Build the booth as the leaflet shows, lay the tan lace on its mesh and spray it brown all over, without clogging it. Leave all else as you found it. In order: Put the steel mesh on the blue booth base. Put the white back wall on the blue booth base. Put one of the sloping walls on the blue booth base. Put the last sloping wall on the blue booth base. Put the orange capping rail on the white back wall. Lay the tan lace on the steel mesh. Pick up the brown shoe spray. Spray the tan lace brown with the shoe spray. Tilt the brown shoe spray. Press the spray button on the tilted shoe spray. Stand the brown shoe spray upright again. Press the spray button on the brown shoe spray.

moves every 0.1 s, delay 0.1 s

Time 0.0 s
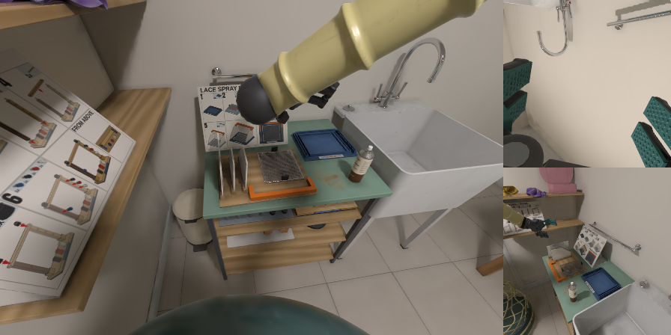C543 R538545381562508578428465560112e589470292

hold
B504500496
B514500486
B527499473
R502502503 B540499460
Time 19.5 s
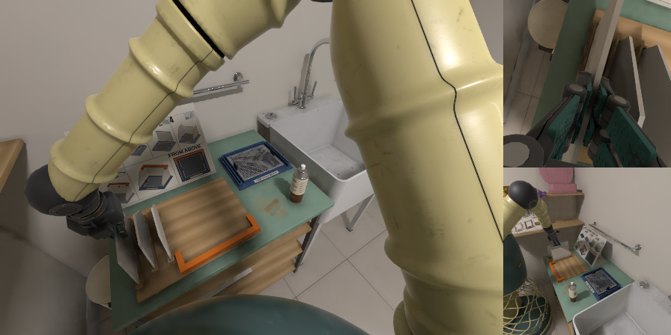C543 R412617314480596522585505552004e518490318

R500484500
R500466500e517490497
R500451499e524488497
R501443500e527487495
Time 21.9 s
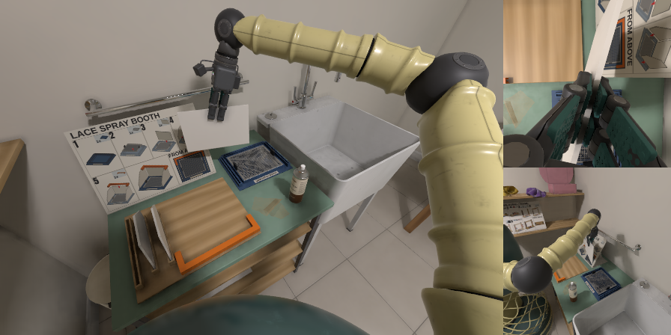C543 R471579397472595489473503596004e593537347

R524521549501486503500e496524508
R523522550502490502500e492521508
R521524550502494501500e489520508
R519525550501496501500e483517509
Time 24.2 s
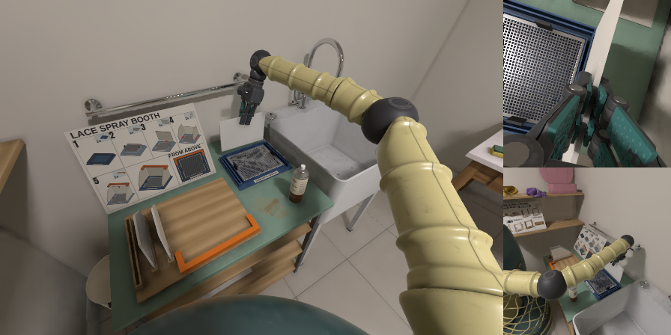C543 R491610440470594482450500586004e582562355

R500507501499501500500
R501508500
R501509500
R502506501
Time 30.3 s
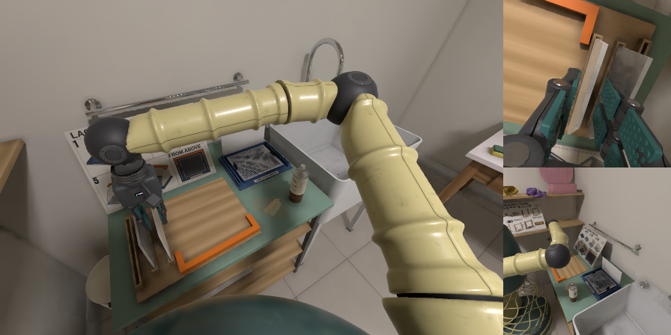C543 R435611319495600497415495448026e553549356

R500512499
hold
hold
R500500500500500500474
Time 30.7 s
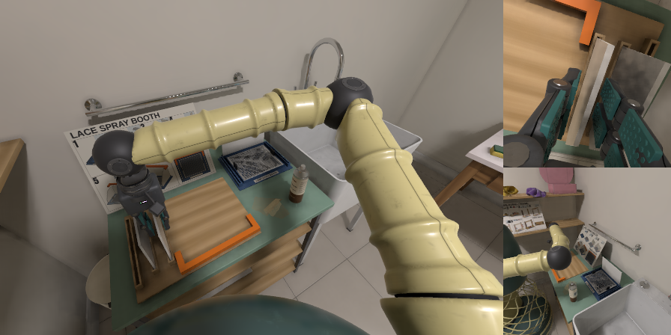C543 R435617319495600497415495448026e552552357

R500500500
hold
hold
hold
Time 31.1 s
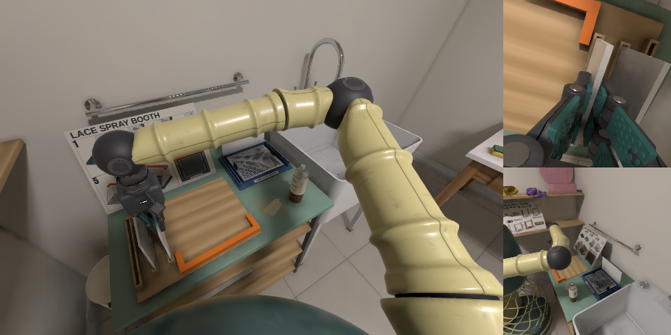C543 R435617319495600497415495448004e552552357

hold
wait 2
R500483500e502493499
R501466502500501500500e503483496
R507458513500510500500e513476494
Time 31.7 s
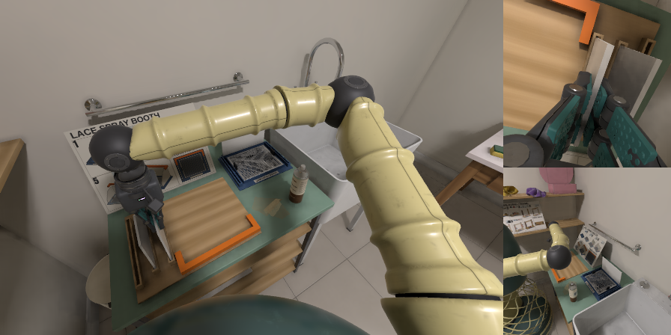C543 R435612319495600497415495448004e553551356

R514458526499519500500e523476493
R520463537499526500500e529479493
R524472542499531499500e531481492
R524478543499532499500e530484492
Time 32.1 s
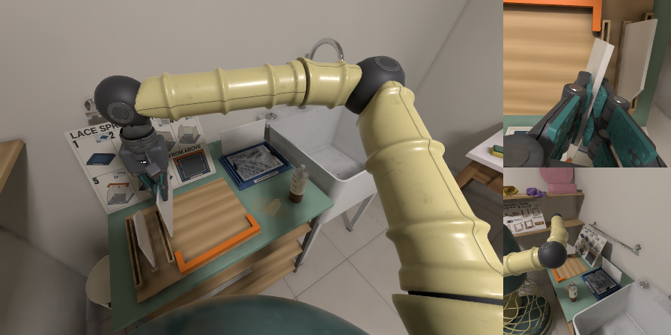C543 R442595332495600498403494478004e562541354

R524480545500532499500e527484491
R524482544500531499500e525485491
R525483543500531499500e523486491
R526483544500532499500e523487491
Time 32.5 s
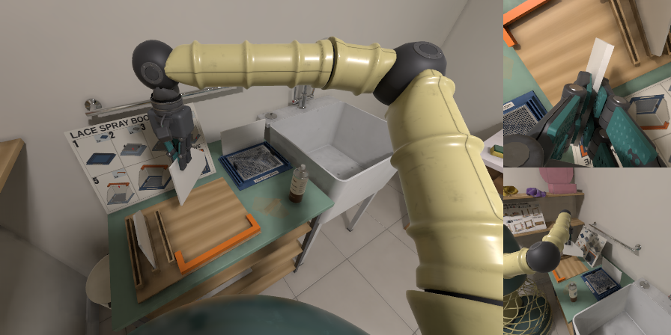C543 R453587352495600498404496526004e574534350

R527484544500532500500e522487490
R529484544501532500500e521488490
R532485544501532499500e520489490
R534486543500531499500e520491490
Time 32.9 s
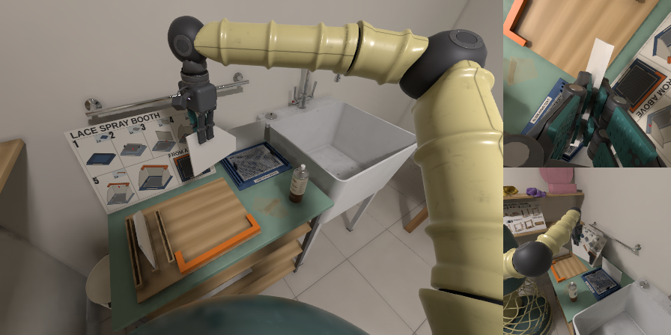C543 R466580371496600500428497569004e584529346

R536487542500531500500e520493491
R537488541500532500500e519493491
R536489540500532500500e516492491
R535490539501532500500e514493491
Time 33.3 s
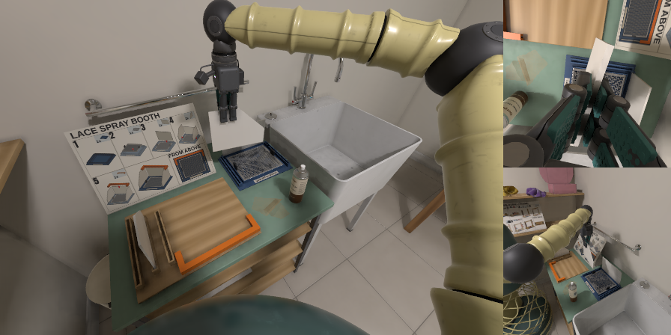C543 R482575390496600501469498595004e593526342

R535490538501532500500e512494492
R536490538500531500500e509494494
R535490538500531500500e506494495
R534492538501532500500e504495496
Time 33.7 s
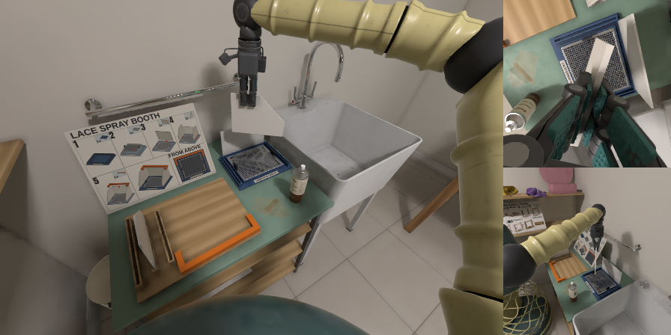C543 R498571407496600502517499598004e598523339

R534493537501532500500e503497497
R535496537500531501500e502499499
R534502538500531501500e500501500
R533515537501531501500e501507503
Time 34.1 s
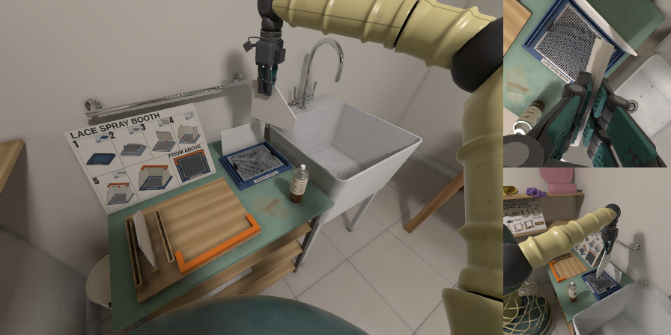C543 R513569424496600503562500579004e600522337

R529528533501528500500e502513505
R521543523500520500500e505518507
R511554513500511500500e507522507
R504559505e508524507
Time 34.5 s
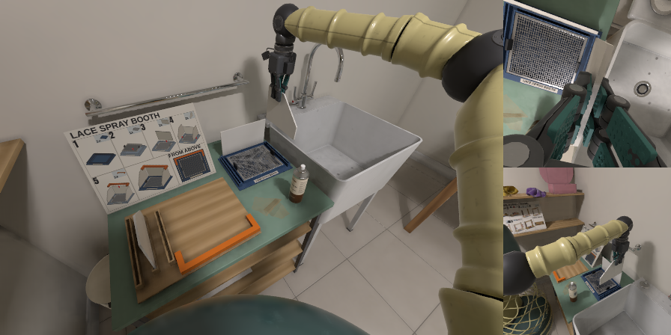C543 R525583437497600504586500551004e601528340

R500557501e507523506
R499547500e505519505
R498535499e504516504
R499518499
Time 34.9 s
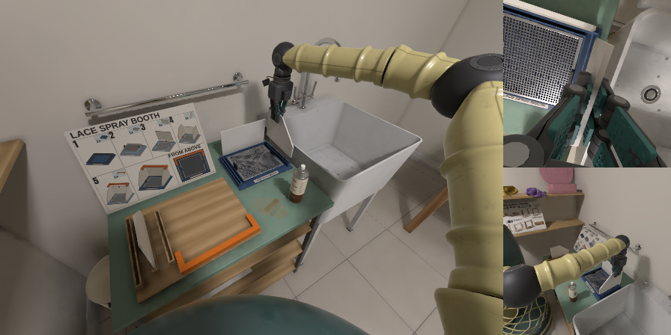C543 R525606437497600504587500550004e604537342

R500505499
hold
hold
R498502503
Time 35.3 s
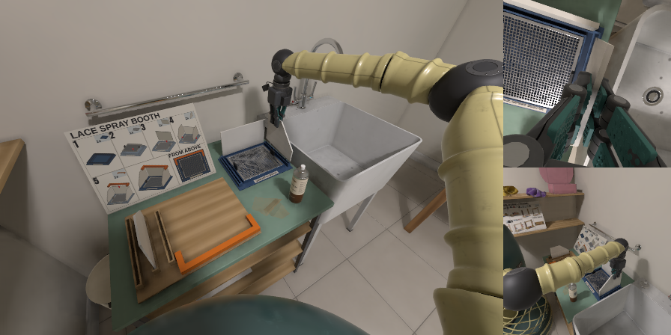C543 R525609437497600504587500550004e604540343

R497505505
R496506505499501500500
R496505504
R498507502500500501500
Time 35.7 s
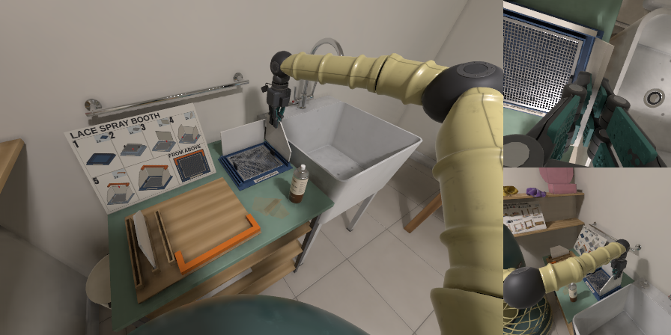C543 R524611439497600504587501550004e602541344

R500508500
R502506498
R501504497500500500500
R499504500498500499500
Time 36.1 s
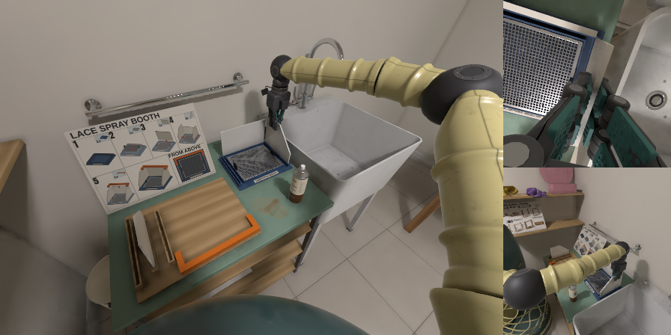C543 R524614439496600504587501550004e602542345

R497507503496500498500
R496511504496500498500e488509507
R498512503e493510506
R499507501500500500500e497505503
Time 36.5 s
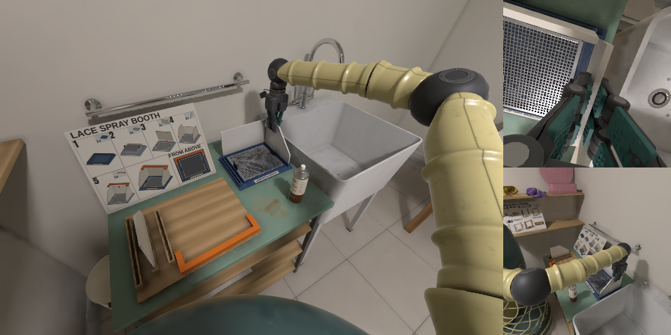C543 R523618440499600499587501550004e599544347

Re500501501
hold
R500501500
R500501500500500500520
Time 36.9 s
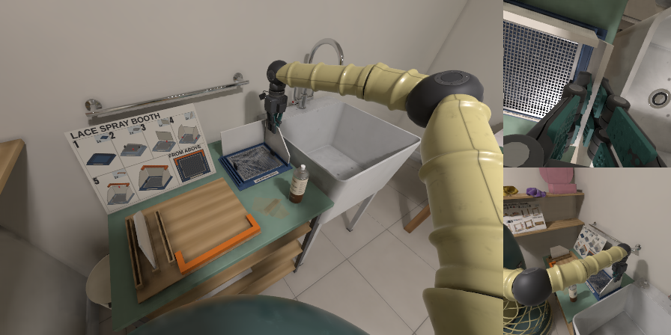C543 R523619440499600499587501550004e598545347

hold
hold
hold
hold
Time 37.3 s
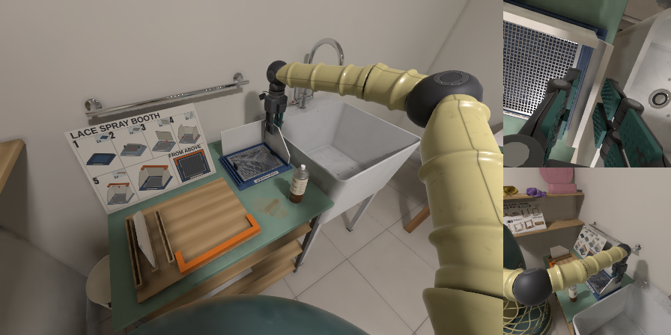C543 R523619440500600499587501550026e598546347

R500500500
hold
hold
hold
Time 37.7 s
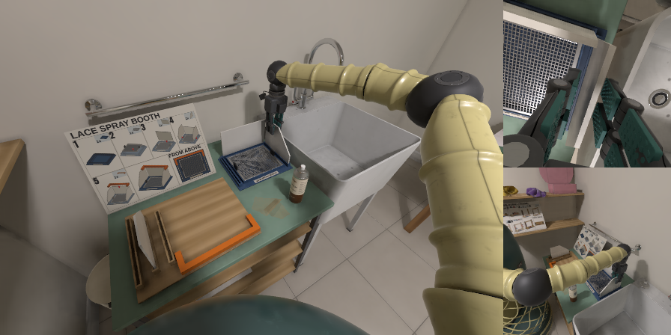C543 R523619440499600499587501550026e598546347

R499482500
R497465497500498500500e500485495
R487458482500488500500e503482493
R476464467500477500500e506481491
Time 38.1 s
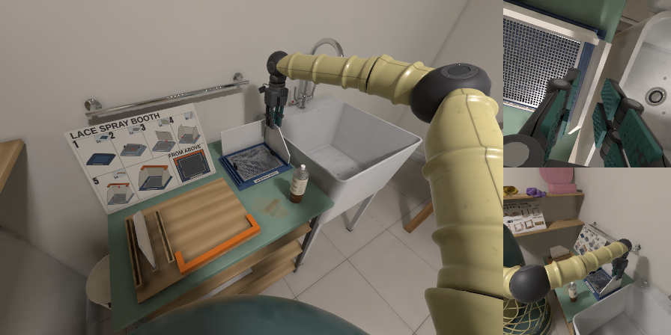C543 R522610439499600499585501553026e598542346

R469472459500470501500e506484492
R465479454500467501500e505487493
R463484452500465501500e503491495
R463486452499465501500e500494498
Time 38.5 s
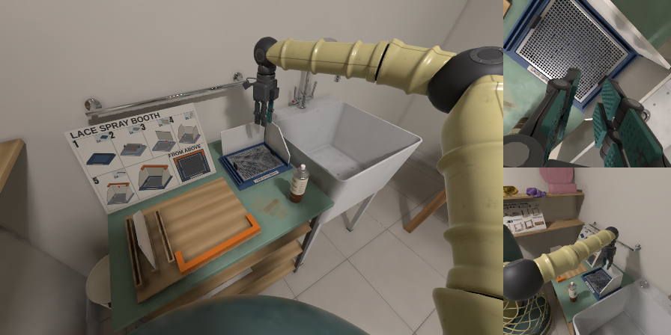C543 R508598421499600500552501585026e600534343

R463488451499464500500e497495499
R463489451499464500500e494497501
R462491451499464501500e492498502
R462491451500464501500e489499504
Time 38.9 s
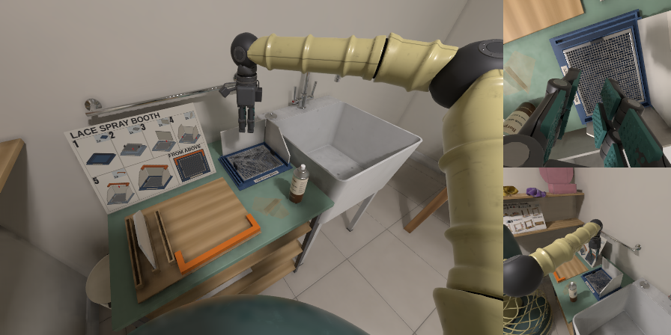C543 R492592399499600499501501600026e599532342

R461492451500464501500e486499505
R461493451499464501500e483499506
R461495451499464501500e480500507
R461496450500464501500e477502508
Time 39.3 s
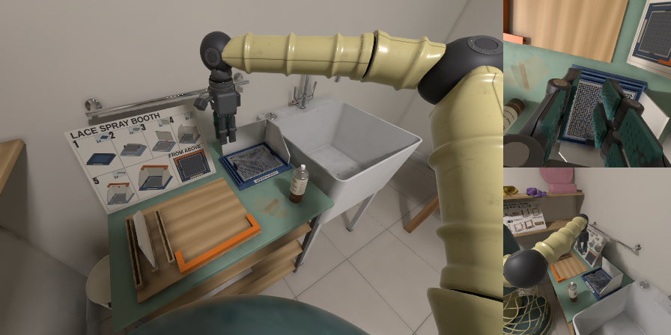C543 R476589378498600499448500586026e594531344

R462498451500465501500e475503508
R461500451500465501500e472505509
R461502451500464502500e469507510
R461505452500465502500e466508510
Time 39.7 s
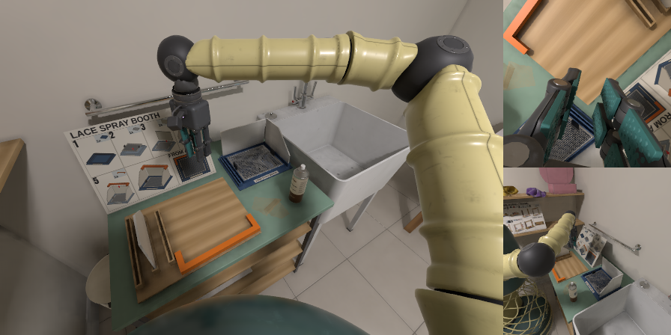C543 R459588356497600499411498546026e582531347

R462507452500465501500e462508509
R462509452500466501500e460511509
R462512452501466501500e458512508
R462515453501466502500e457514507
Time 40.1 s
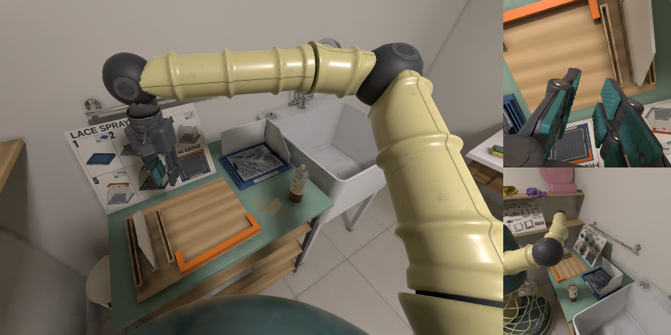C543 R442591335496600498400496495026e566535351

R463519455500468502500e455515505
R467523459500471501500e457517504
R478528473501482501500e471519504
R490530488500493501500e487518504
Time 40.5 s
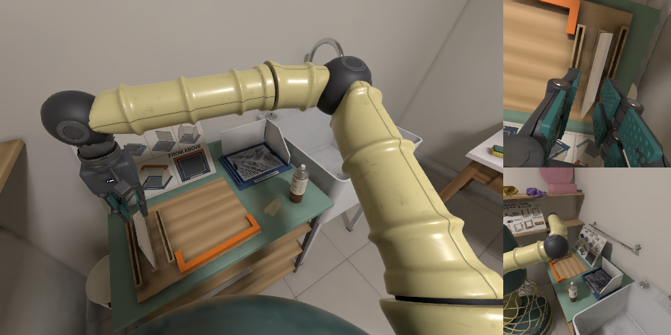C543 R427600316496600497413495451026e546541354

R498519498499498501500
R500506500
hold
hold
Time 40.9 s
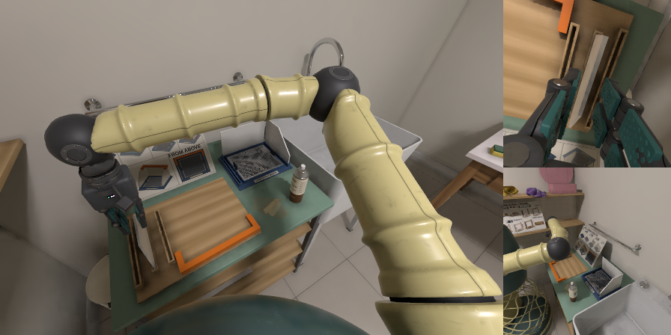C543 R425607314495600497415494448026e542545355

R500510499
R500520498e498509502
R500523498e498513503
R500521499e497511502
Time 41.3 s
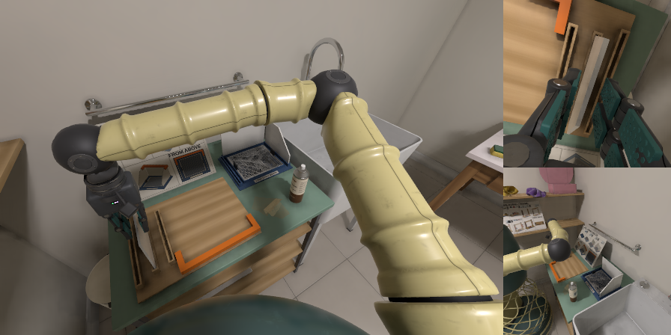C543 R425612314495600497415494448026e542547355

R500512500e498505501
Re499501500
R500500500501500500500
R500500500501500500474
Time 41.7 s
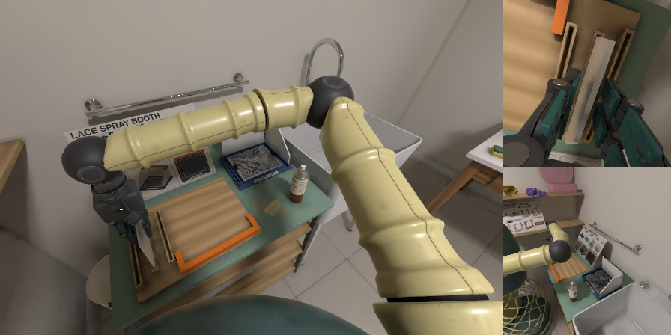C543 R425617314495600497415494448026e541550356

R500500500500500500500
hold
hold
hold
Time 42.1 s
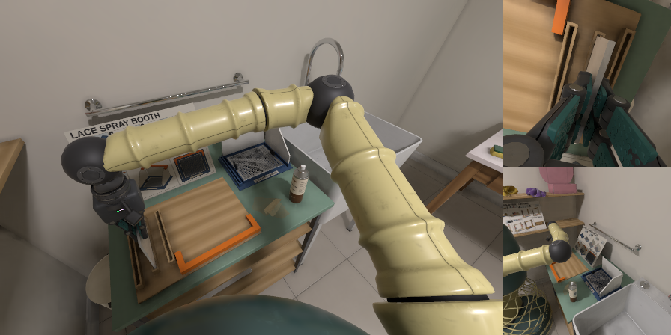C543 R425617314495600497415494448004e541550356

hold
R500483500e500493498
R500466501500502500500e502484496
R505455507500510499500e510475495
R511454514500519499500e517470493
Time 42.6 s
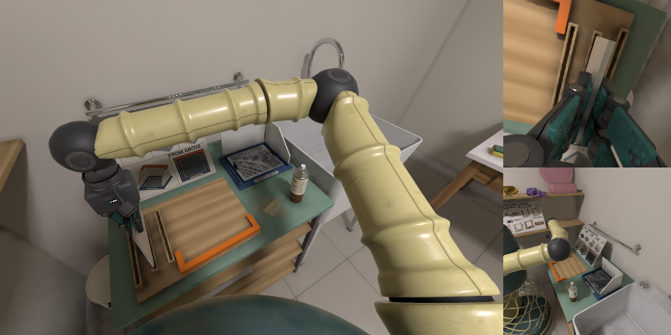C543 R426607314495600497413495451004e542547355

R515461520499526500500e523473493
R518470524499530500500e524477493
R519476526499531499500e525479493
R518480526500532499500e524480493
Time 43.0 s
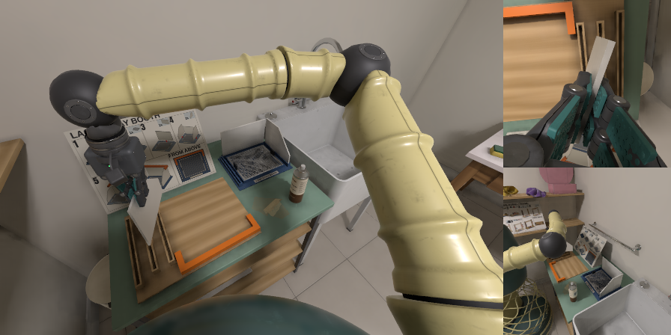C543 R432591324495600498401495490004e551535352

R519483527500532499500e523482492
R520485529500531499500e524483492
R521487530500531500500e524485492
R521488532500532500500e524485491
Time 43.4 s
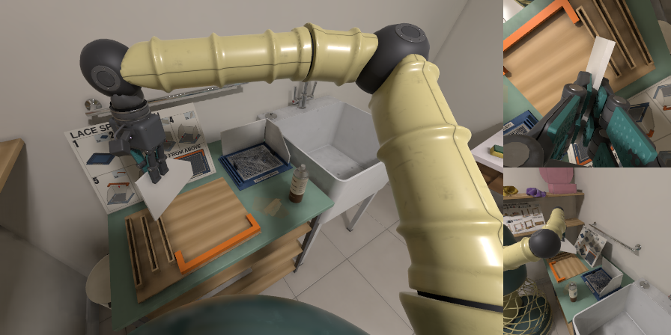C543 R441584336496600499407497537004e562527349

R521490533500532500500e522487491
R522491534500531500500e521489492
R522491535500531500500e520489492
R523493535500532500500e518490492
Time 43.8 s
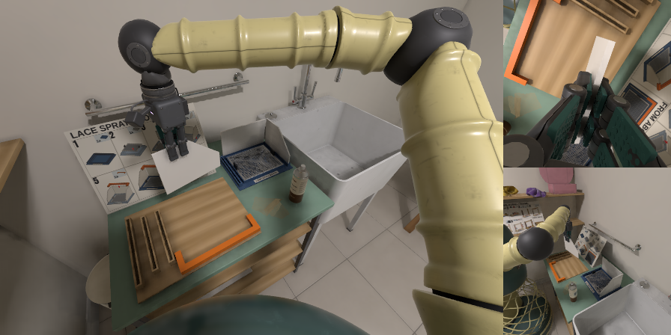C543 R451580351496600500436497577004e572522345

R523495536500532500500e517491492
R522496536500531500500e515492492
R521498536500531500500e512493493
R520500537500532500500e510494494
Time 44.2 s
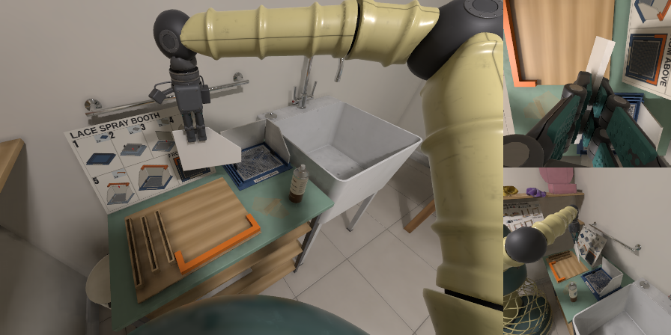C543 R461578367496600501480498598004e580518342

R518503536500532501500e507496496
R516507535501531501500e505498498
R514512536501531500500e501499500
R512517535500531500500e497501502
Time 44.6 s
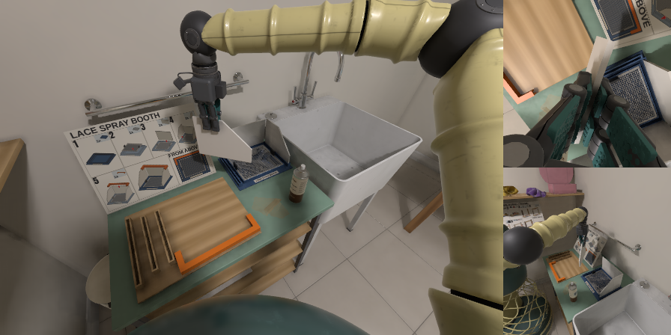C543 R469581384497600503528498596004e583517340

R507525535500532501500e494505504
R504532534501532501500e490509507
R501538533501531501500e488513509
R500541531501529501500e487514510
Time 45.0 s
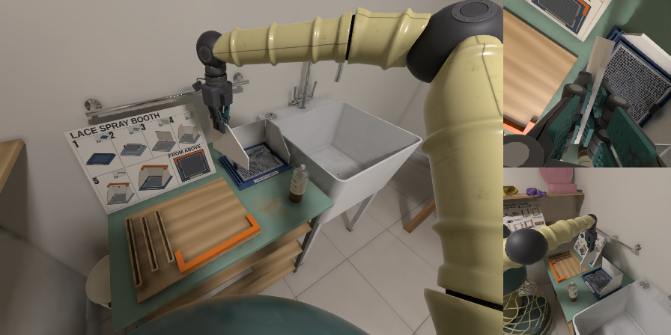C543 R472593399497600503570499571004e581519342

R500538522501520501500e490514509
R499532511501510501500e494513507
R499518503501504500500
R500505500500501500500
